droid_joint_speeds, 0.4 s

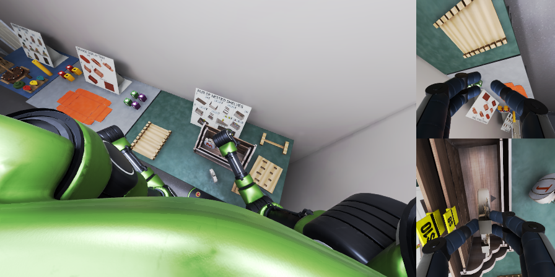R joints -37 -1 101 -32 -75 -126, 447 -14 201, 0 -1 -100, -96 27 -1, 12, tips 0 -16 144, 12 13 146, -12 13 146. L joints 55 -12 126 -29 -80 -92, 302 573 317, 45 30 -84, -68 73 -11, 14, tips 0 16 145, 12 -16 147, -12 -15 147. Torso joints 838. Base. Camera 92 15 1021, 41 9 -91, 21 -98 0

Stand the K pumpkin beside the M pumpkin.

[0.03, -0.02, -0.18, 0.02, 0.25, 0.02, 1.00, 0.000, 0.000, 0.000, 0.000, 0.000, 0.000, 0.000, 0.000, 0.000, 0.00, 0.00, 0.00, 0.00, 0.00, 0.00, 0.88, 0.000, 0.000, 0.000, 0.000, 0.000, 0.000, 0.000, 0.000, 0.000, 0.000, 0.000, 0.000, 0.000]
